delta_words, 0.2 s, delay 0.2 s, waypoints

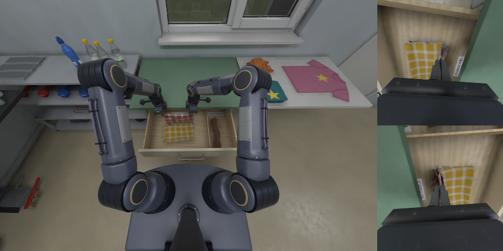R 22 703 496, -5 100 0, 5 0 -100, 3. L -174 702 487, 5 100 0, -5 0 100, 3. Base. Head 0 60. Camera 1481, 0 87 49, 100 0 0

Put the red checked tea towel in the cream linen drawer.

R down 12 near 23 tipaway 0 close 1 L right 1 down 13 near 22 tipaway 0 close 3 B500500500 E500499
